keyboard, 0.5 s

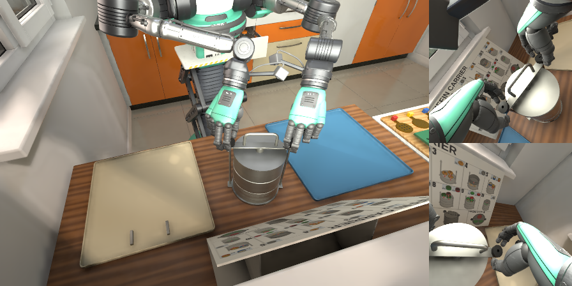R 20 419 431, 0 100 0, -48 0 -88, 34, tips 15 22 125, 24 71 125, 7 71 125, -10 40 66, -22 40 59. L 184 419 423, 1 100 -1, 39 0 92, 34, tips 15 -22 124, 24 -72 125, 6 -72 126, -10 -40 66, -22 -39 60. Base. Camera 624, -3 70 71, 100 5 0

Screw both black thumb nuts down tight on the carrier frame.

R> x1 thumb 0 2 0 index 0 -1 0 middle 0 -1 0 L> q1 x1 thumb 0 -2 0 index 0 1 0 middle 0 2 0
